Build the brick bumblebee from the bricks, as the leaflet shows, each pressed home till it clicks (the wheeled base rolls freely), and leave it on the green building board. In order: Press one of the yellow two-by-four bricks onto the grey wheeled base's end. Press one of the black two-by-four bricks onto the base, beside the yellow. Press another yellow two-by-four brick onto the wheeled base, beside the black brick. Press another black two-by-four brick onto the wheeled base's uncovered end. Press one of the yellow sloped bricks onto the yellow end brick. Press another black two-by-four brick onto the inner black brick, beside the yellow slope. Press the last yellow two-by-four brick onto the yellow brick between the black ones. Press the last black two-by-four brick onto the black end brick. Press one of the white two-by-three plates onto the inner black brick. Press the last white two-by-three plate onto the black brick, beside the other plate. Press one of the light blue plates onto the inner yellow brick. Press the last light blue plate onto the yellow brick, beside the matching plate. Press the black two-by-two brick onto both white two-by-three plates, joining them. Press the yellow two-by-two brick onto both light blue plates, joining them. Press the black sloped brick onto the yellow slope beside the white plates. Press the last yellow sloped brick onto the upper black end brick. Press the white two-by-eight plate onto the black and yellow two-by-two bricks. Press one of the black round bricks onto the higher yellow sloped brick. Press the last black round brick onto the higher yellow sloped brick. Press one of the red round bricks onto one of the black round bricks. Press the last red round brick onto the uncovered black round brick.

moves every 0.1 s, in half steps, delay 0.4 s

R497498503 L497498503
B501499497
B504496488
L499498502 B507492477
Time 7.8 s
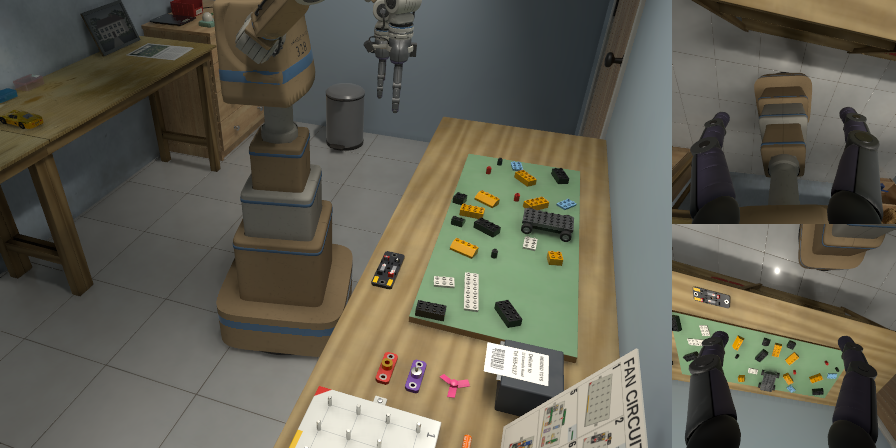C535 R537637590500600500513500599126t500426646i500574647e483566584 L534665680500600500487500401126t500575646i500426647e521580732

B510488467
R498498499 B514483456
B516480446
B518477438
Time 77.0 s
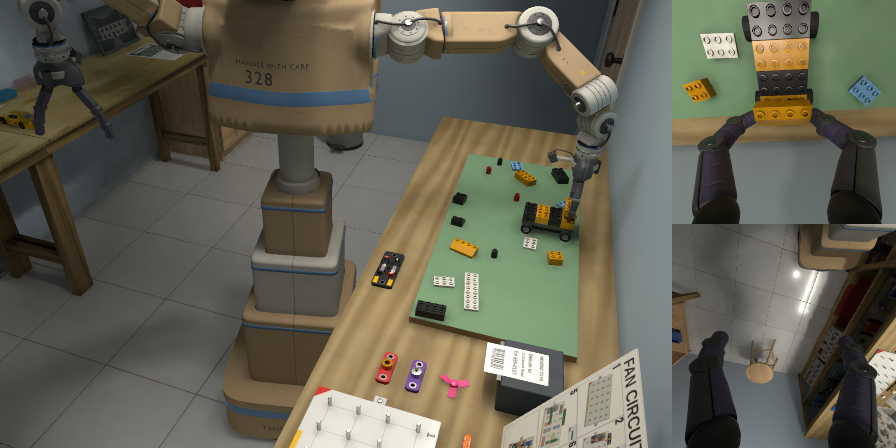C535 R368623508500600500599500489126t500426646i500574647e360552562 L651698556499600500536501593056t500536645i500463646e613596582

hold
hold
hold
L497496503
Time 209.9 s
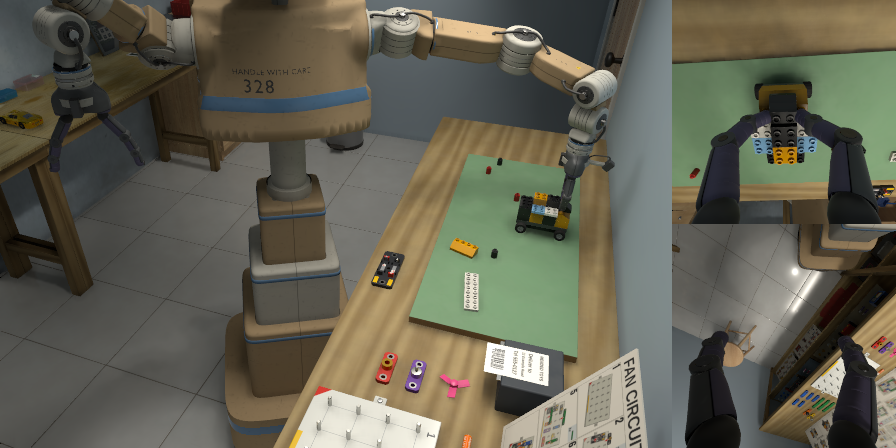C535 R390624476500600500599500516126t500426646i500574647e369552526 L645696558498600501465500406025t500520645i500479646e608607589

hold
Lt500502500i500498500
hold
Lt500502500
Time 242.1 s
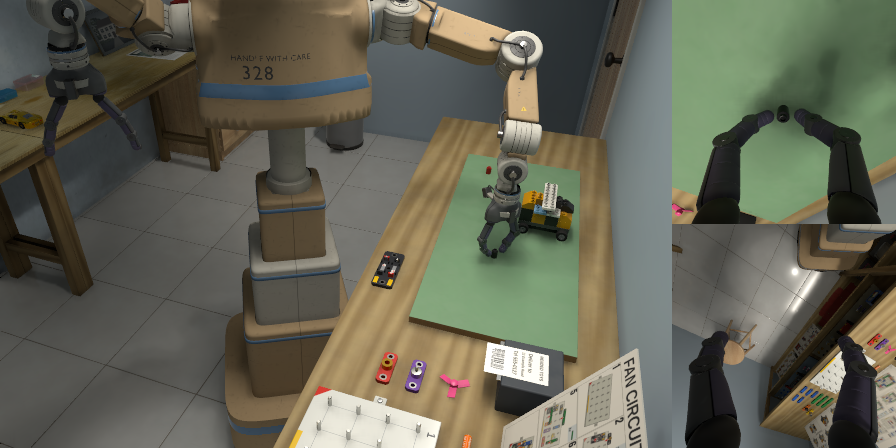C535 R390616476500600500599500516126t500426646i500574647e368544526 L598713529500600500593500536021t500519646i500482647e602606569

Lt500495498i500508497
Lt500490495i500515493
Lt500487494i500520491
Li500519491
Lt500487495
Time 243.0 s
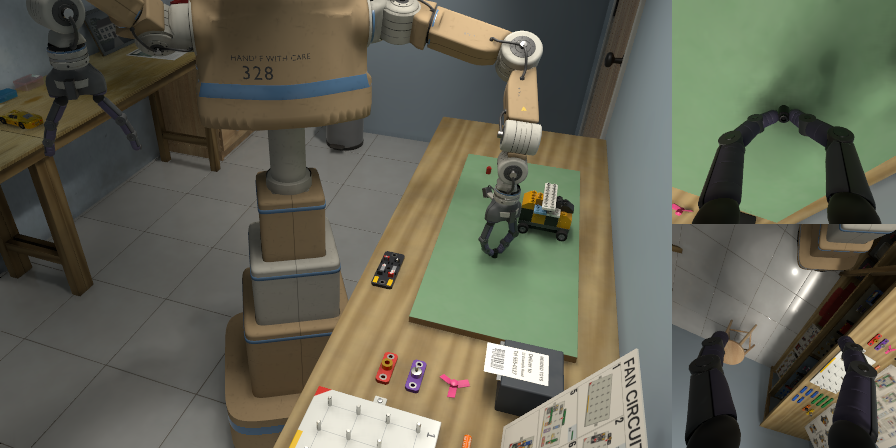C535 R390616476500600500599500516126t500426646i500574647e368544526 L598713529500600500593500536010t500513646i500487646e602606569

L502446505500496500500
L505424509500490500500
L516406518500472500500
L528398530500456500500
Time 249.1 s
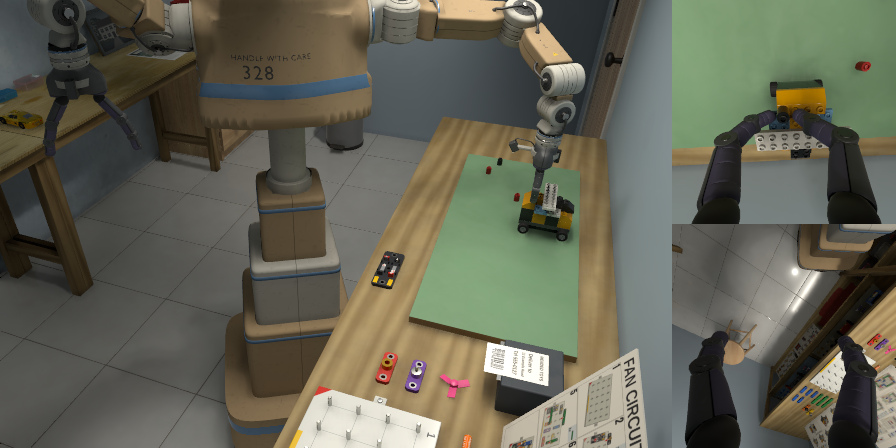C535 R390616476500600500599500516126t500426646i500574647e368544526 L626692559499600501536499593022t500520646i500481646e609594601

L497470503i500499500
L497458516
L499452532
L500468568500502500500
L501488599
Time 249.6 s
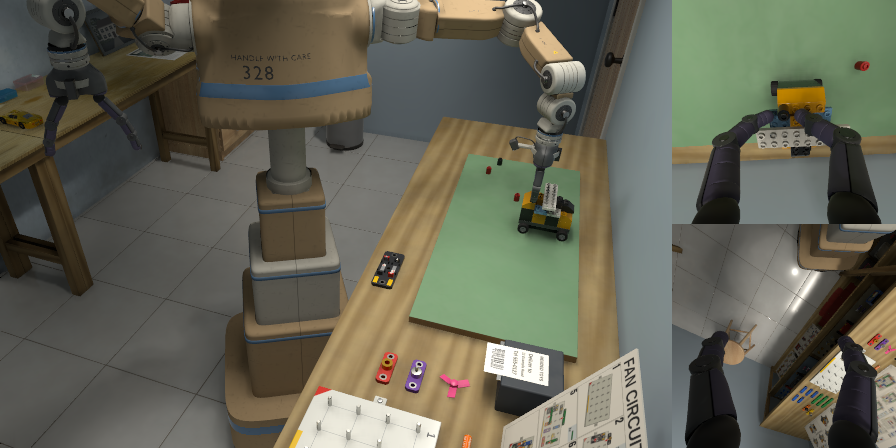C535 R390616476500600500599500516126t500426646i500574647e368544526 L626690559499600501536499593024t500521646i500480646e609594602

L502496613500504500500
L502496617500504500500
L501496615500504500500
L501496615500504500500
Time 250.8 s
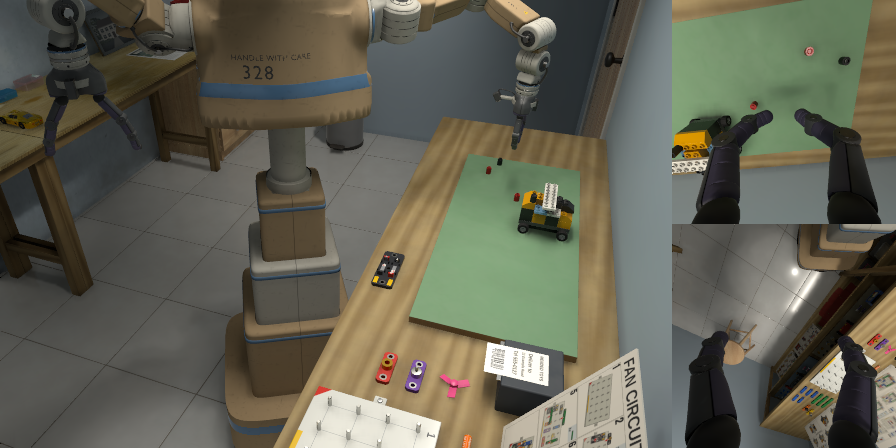C535 R390616476500600500599500516126t500426646i500574647e369544526 L628683620499600500543500590025t500521646i500479647e591584643

L500570564e501558503
L500570535e502562495
L498552514
L498532505
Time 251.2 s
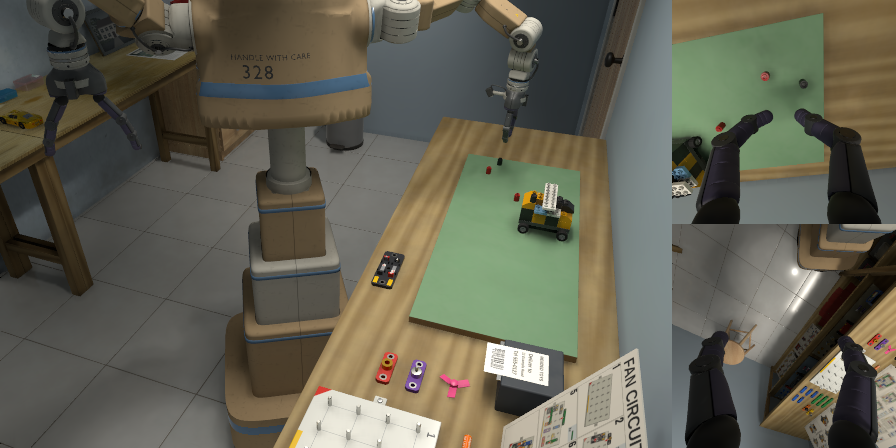C535 R390616476500600500599500516126t500426646i500574647e369544526 L629691642499600500546501589025t500521646i500479647e586586649

L497514501
L498504499
hold
L499498502
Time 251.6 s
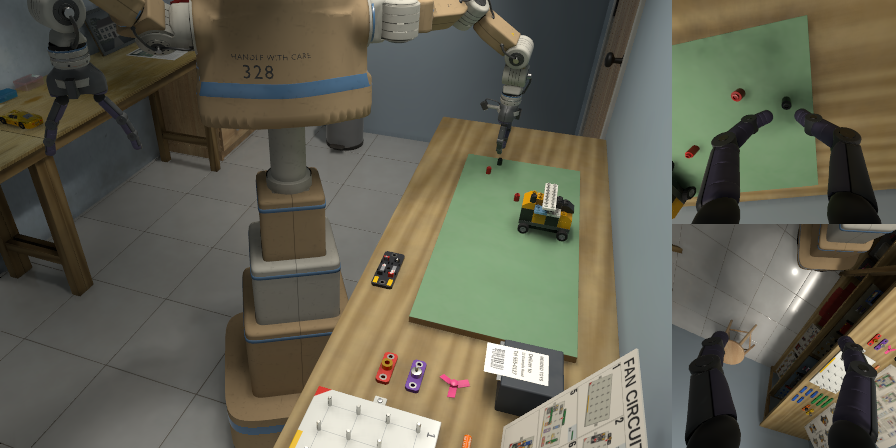C535 R391615476500600500599500516126t500426646i500574647e369544526 L629704649499600500546501589025t500521646i500479647e587598648

hold
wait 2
L501498503
L503500503
L505506504
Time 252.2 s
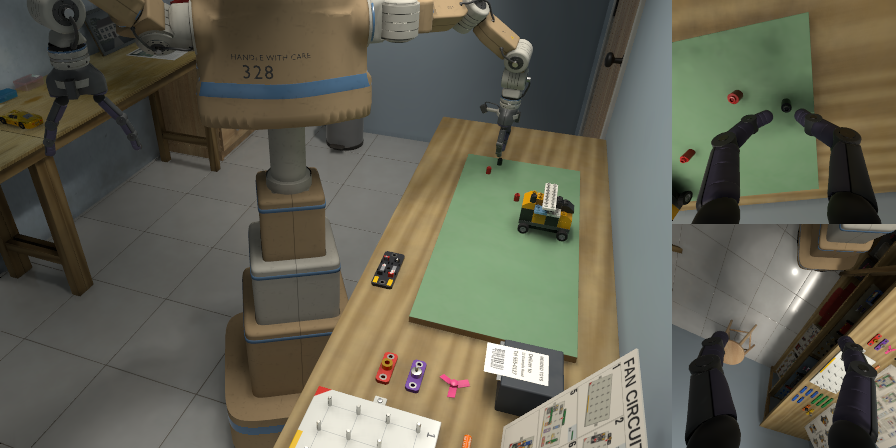C535 R391616476500600500599500516126t500426646i500574647e369544526 L629706649500600500546500589025t500521646i500479647e587599647

L503512503
L501520503
L498526504e499534493
L497522503e493536497
L497514501
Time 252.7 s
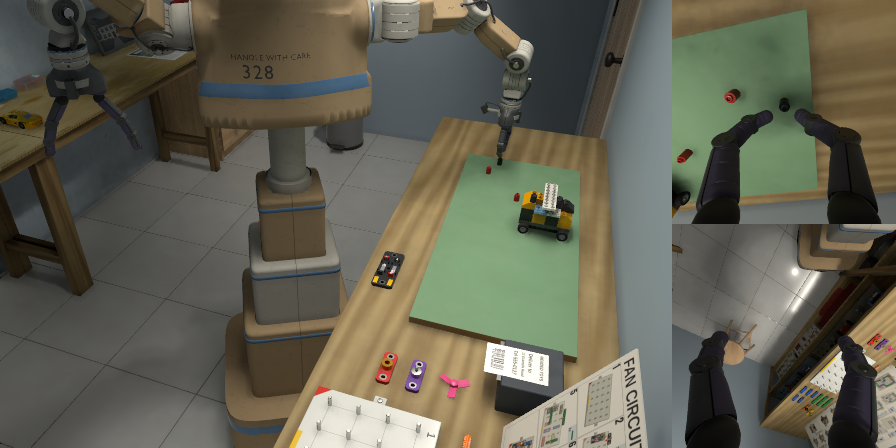C535 R390616476500600500599500516126t500426646i500574647e369544526 L630707650500600500546500589025t500521646i500479647e588601646

L497506501
hold
hold
Lt500495500i500505500
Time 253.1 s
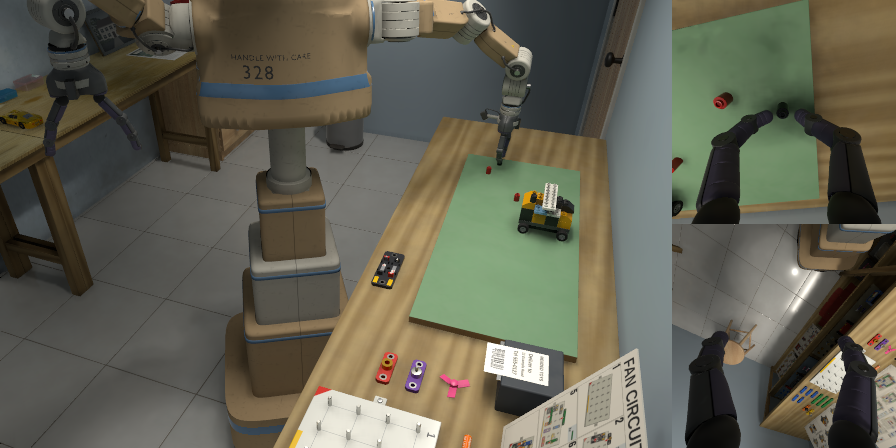C535 R390616476500600500599500516126t500426646i500574647e369544526 L630712650500600500546500589025t500521646i500479647e588607645

hold
Lt500495500i500505500
Lt500495500i500505500
Lt500495500i500505500
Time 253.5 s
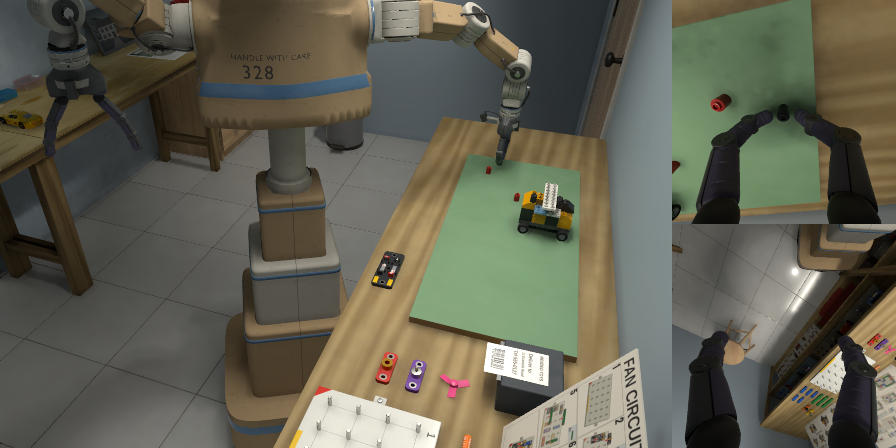C535 R390616476500600500599500516126t500426646i500574647e369544526 L630713650500600500546500589025t500520646i500479647e588608644

Lt500499500i500501500
Lt500495498i500508497
Lt500490495i500515493
Lt500487494i500520491
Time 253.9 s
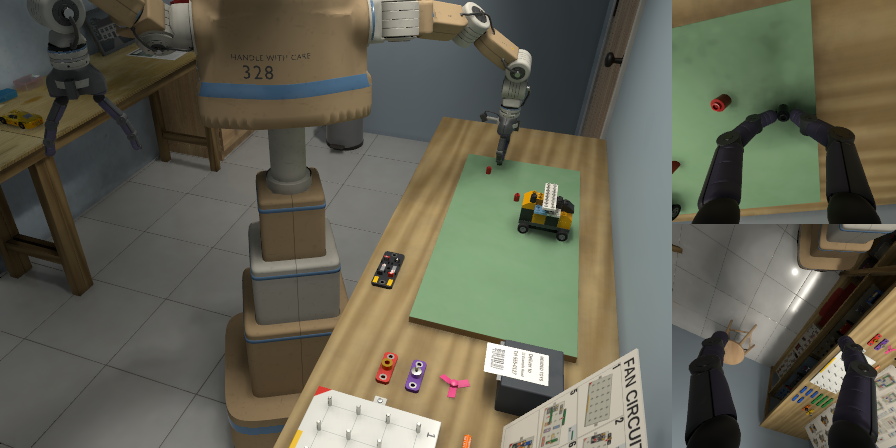C535 R390616476500600500599500516126t500426646i500574647e369544526 L630713650500600500546500589013t500514646i500485647e588608644

hold
Lt500487495
hold
hold
L497486501
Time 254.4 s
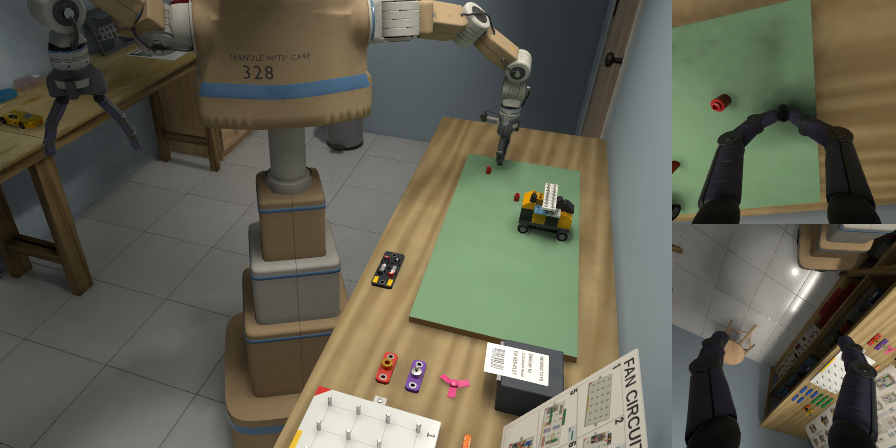C535 R391616476500600500599500516126t500426646i500574647e369544526 L630713650500600500546500589010t500513646i500486646e588608644

L497470501
L497446497
L499424488
L499410469
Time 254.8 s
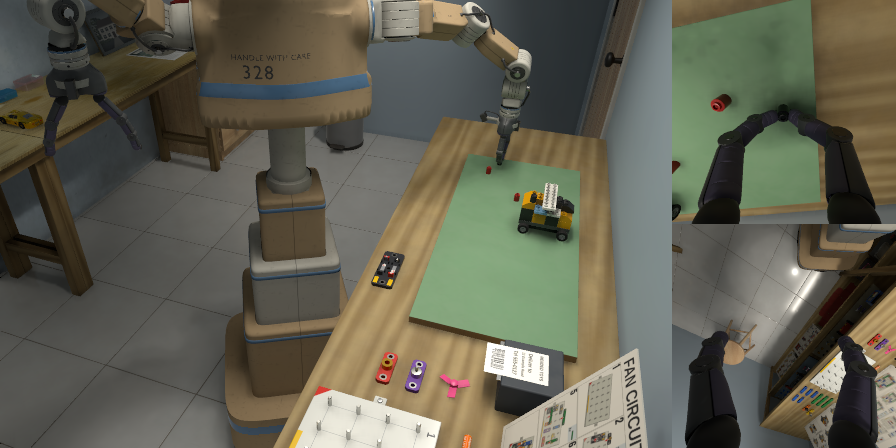C535 R390616476500600500599500516126t500426646i500574647e369544526 L630713650500600500546500589010t500513646i500486646e588608644

L498410446497496501500
L499422425499494502500
L498436407499496502500
L498456398499496502500
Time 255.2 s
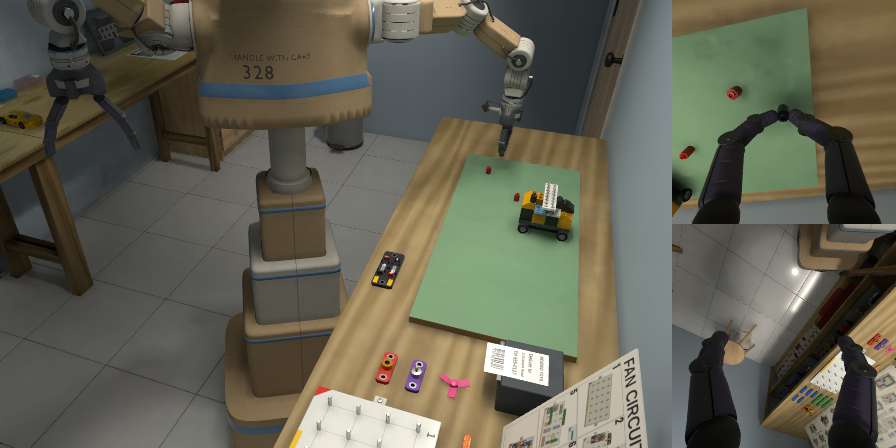C535 R390616476500600500599500516126t500426646i500574647e369544526 L630702649500600501546500589010t500513646i500486646e586599648

L498470392497496501500
L498484387497496501500
L499492390499494502500e545492444
L498494387e548490434
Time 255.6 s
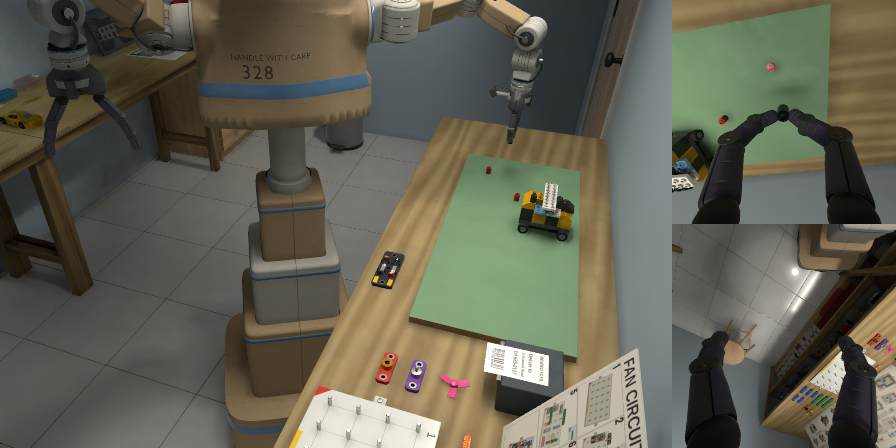C535 R390616476500600500599500516126t500426646i500574647e369544526 L630686633500600501544500590010t500513646i500486646e587589649

L497496389500496500500
L498498387498496499500
L497498389497496501500
L498496403497496501500
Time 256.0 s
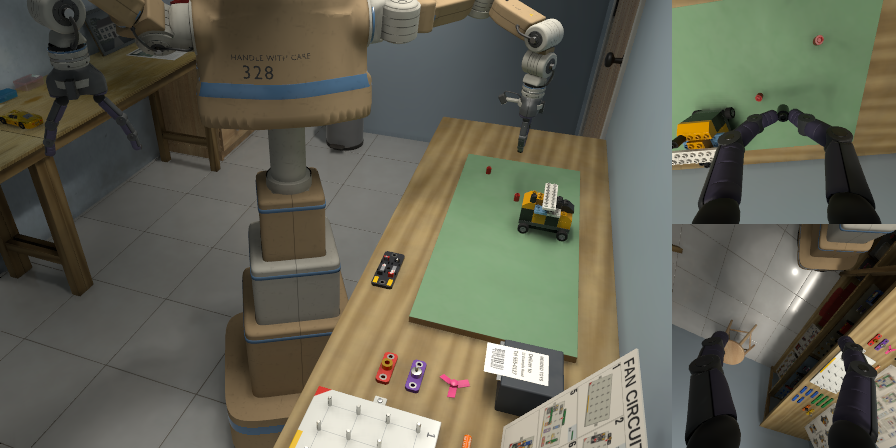C535 R390616476500600500599500516126t500426646i500574647e369544526 L631682608499600500540500592010t500513646i500486646e595587639

L498496418498496499500
L497502448
L496506474
L499504493
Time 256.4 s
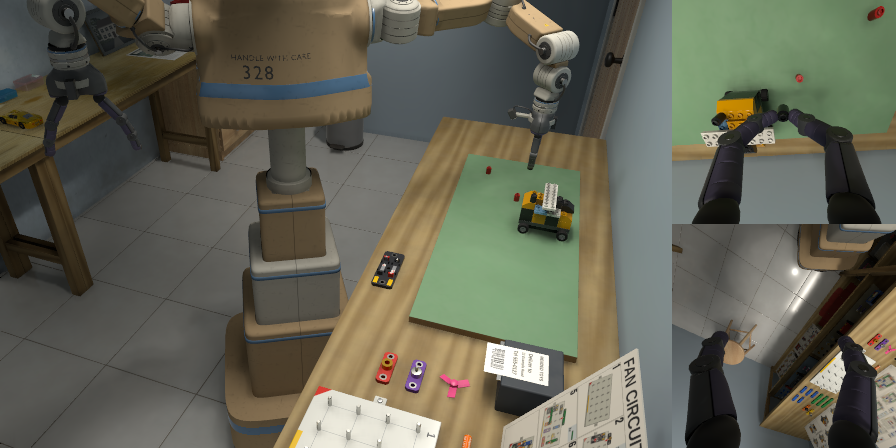C535 R390616476500600500599500516126t500426646i500574647e369544526 L631682583499600500537500593010t500513646i500486646e604589623

hold
L497498501500500500500
hold
hold
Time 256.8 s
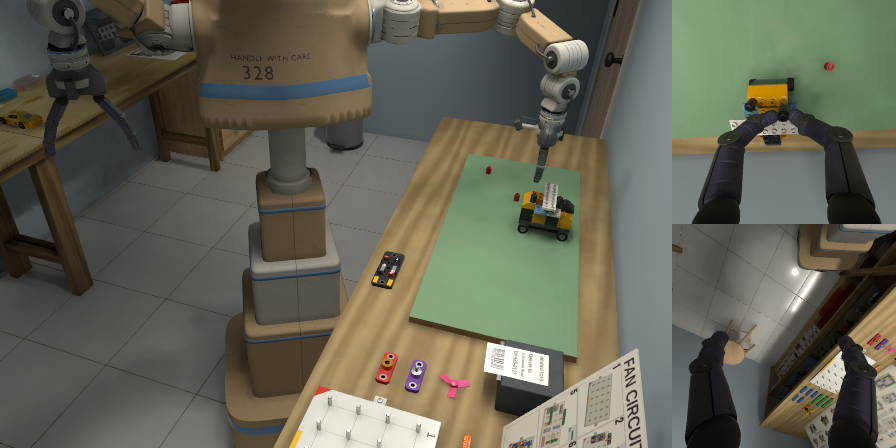C535 R390616476500600500599500516126t500426646i500574647e368544526 L630683570499600500536501593010t500513646i500486646e607591613

hold
hold
L498504504502500501500
L498510504
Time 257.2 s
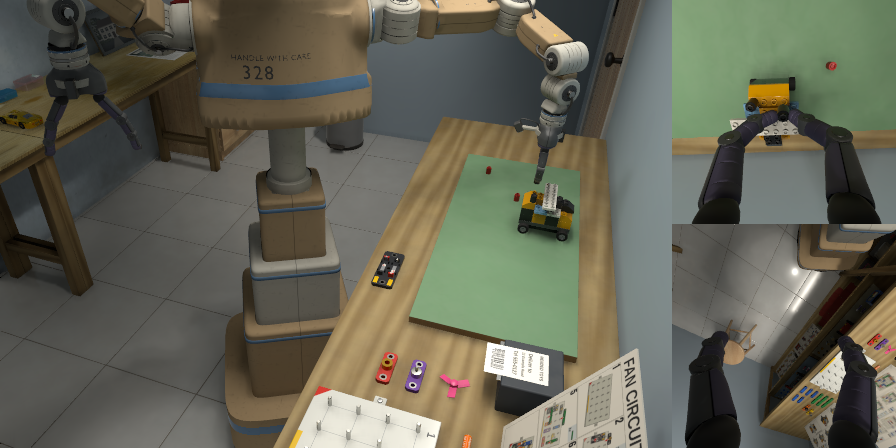C535 R390615476500600500599500516126t500426646i500574647e368544526 L630684570499600500536501593010t500513646i500486646e607591612

L497514501
L497518501501500498500
L497514501
L497508501
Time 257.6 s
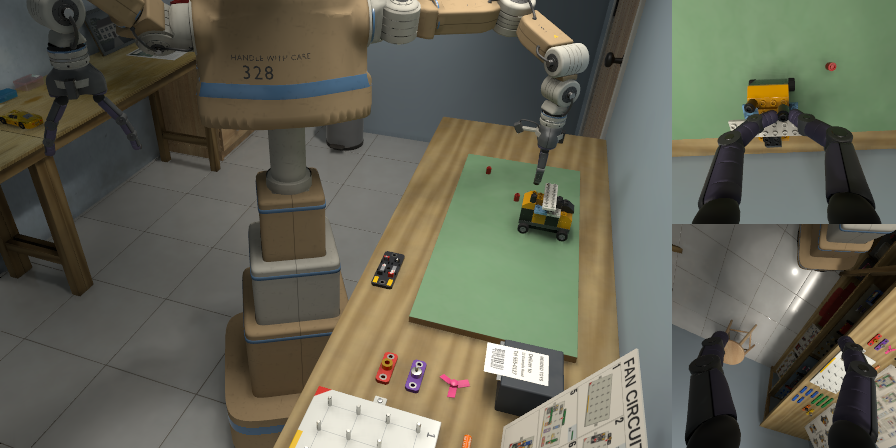C535 R390616476500600500599500516126t500426646i500574647e368544526 L631685570498600500536500593010t500513646i500486646e607591612

L498504504
hold
L497498501
hold
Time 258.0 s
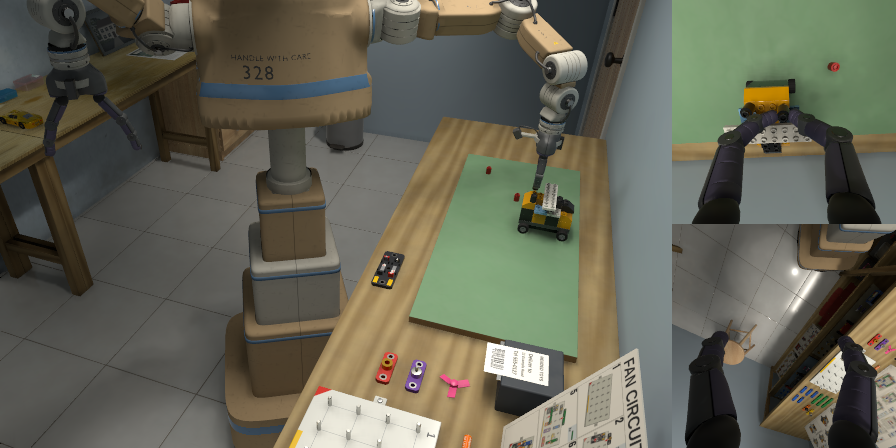C535 R390616476500600500599500516126t500426646i500574647e368544526 L631688570499600501536499593010t500513646i500486646e607592610

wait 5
L499498502
L499500502
L497500503
L497500503
L498502504
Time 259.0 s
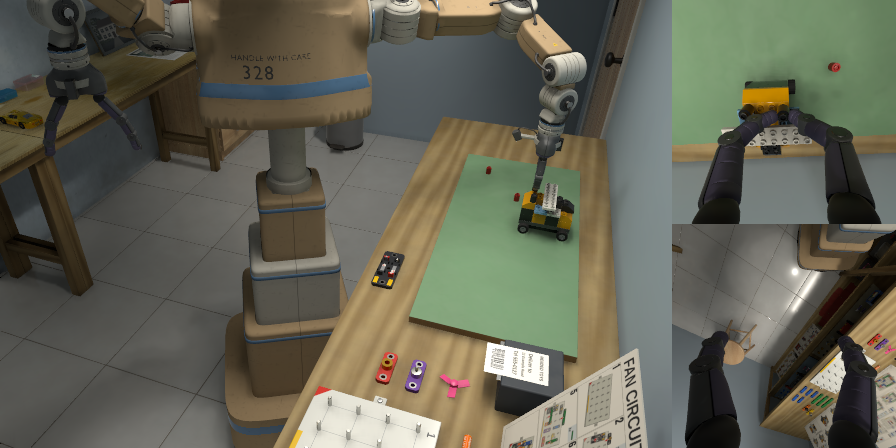C535 R390616476500600500599500516126t500426646i500574647e368544526 L631689570499600501536499593010t500513646i500486646e608592610

L499504502
L497504501
L497506503
hold
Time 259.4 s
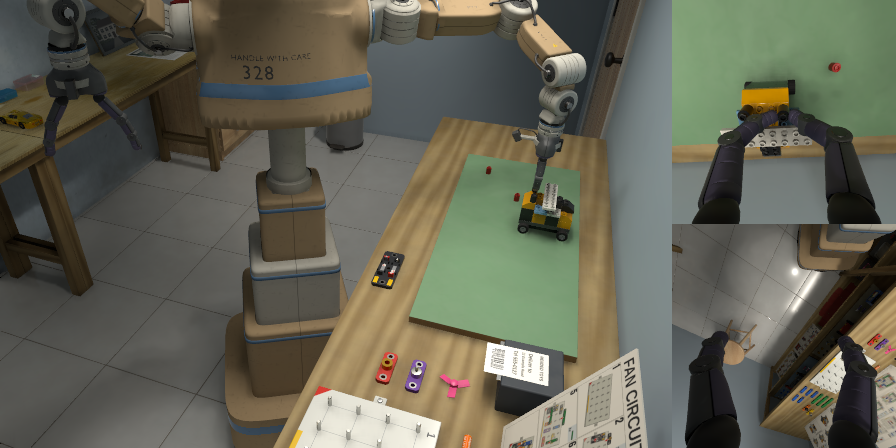C535 R390616476500600500599500516126t500426646i500574647e368544526 L631690570499600501536499593010t500513646i500486646e608592609

L499502502
hold
hold
L497502503
